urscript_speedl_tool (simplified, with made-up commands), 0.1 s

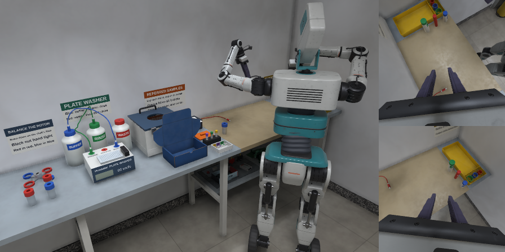R 715 495 1839, 6 87 49, 99 1 -14, 40. L 422 497 2001, 37 93 6, 17 0 -98, 40. Base. Camera 857, -2 41 91, 100 4 0

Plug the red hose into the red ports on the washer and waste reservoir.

right: speedl(in_tool([0.000, 0.000, 0.000, 0.00, 0.00, 0.00]), a=5)
right: rq_move(175)
left: speedl(in_tool([0.000, 0.000, 0.000, 0.00, 0.00, 0.00]), a=5)
left: rq_move(175)
set_base([0.093, 0.005, 0.64])
